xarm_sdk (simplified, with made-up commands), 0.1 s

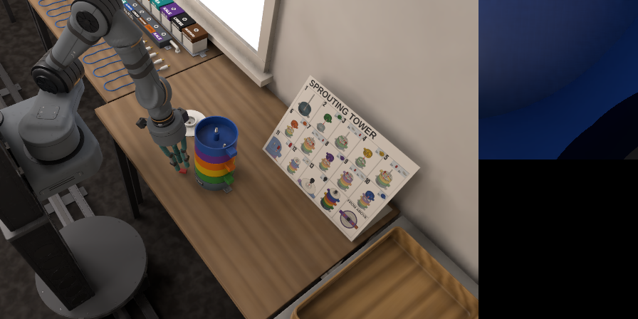R 356 -151 49, 14 -15 -98, -30 -95 11, 20. Base. Camera -23 -810 1092, 41 44 -80, 79 -61 8
arm.set_servo_cartesian([356.2, -151.0, 49.0, 173.8, -10.2, -16.7])
arm.set_gripper_position(133)
base.move(0.0, 0.0, 0.0)

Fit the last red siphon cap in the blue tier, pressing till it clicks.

arm.set_servo_cartesian([358.2, -153.1, 36.0, 173.8, -10.2, -17.1])
arm.set_gripper_position(186)
base.move(0.0, -0.1, 0.0)
